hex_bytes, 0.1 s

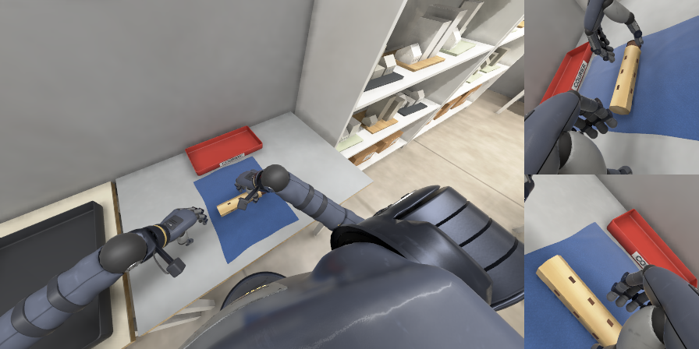R -53 567 321, 0 100 1, -73 0 69, 56, tips 15 11 124, 21 81 126, 4 82 126, -13 82 121, -28 84 109. L -208 555 183, 3 100 8, -43 9 -90, 50, tips 15 -14 124, 21 -79 125, 4 -80 125, -12 -80 122, -27 -82 109. Base. Head -29 54. Camera 652, 0 81 59, 100 0 0

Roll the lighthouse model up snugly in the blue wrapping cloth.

7D67688187FD80F6A06B180080080080080080080080080080080080080080080088A7DE8387E48078AE799800800800800800800800800800800800800800800800800800800800800
